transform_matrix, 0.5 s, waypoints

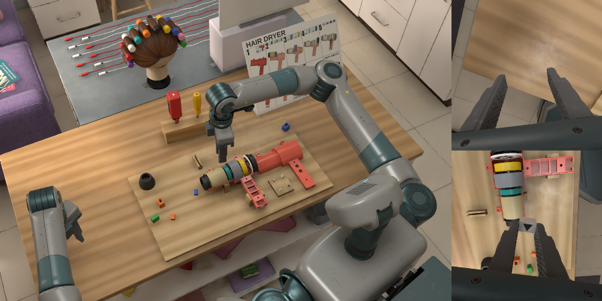R 579 7 252, 1 0 -100, -91 41 0, 25. L 617 526 180, 0 0 -100, 35 -94 0, 63. Base. Camera -149 546 1502, 47 -36 -80, -61 -80 0
right matrix: -0.409 -0.913 0.005 0.579 -0.913 0.409 0.005 0.007 -0.007 -0.003 -1.000 0.252; gripper: 0.025
left matrix: 0.938 0.346 -0.003 0.617 0.346 -0.938 0.002 0.526 -0.002 -0.003 -1.000 0.180; gripper: 0.063
base: 0.000 0.000 0.000

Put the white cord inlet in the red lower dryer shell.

right matrix: 0.241 -0.970 -0.001 0.528 -0.970 -0.241 0.001 -0.019 -0.002 0.001 -1.000 0.252; gripper: 0.019
left matrix: 0.938 0.346 -0.003 0.618 0.346 -0.938 0.002 0.526 -0.002 -0.003 -1.000 0.180
